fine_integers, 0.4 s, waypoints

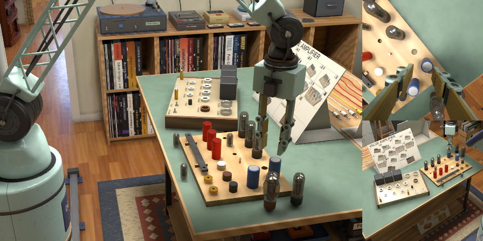R 749 -167 136, 0 0 -100, 67 -74 0, 47. Camera 233 -1270 809, 19 87 -45, 98 -22 0
74870,-16678,13645,-29305,-11217,0,4664

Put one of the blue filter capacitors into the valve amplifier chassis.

76113,-17177,12839,-29308,-11215,-10,4663
